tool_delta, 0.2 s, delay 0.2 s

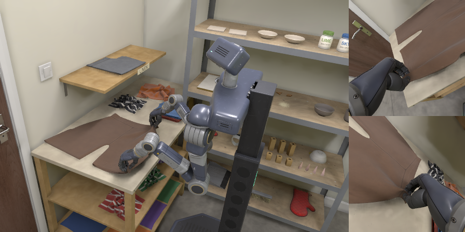R -47 983 1543, 0 100 0, -90 0 43, 0, tips 17 46 121, 20 63 126, 4 59 126, -13 54 122, -27 55 109. L -146 968 1123, 0 100 0, 90 0 -43, 0, tips 16 -51 120, 21 -65 125, 4 -62 125, -13 -60 121, -28 -62 109. Base. Camera 1837, 4 50 86, 100 -7 0

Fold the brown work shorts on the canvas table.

R490477476500500500500t503526486i500476490m500488495r500499500l500499500 L511516455500500500500t503479487i499516495m501510496r500500500l500501500
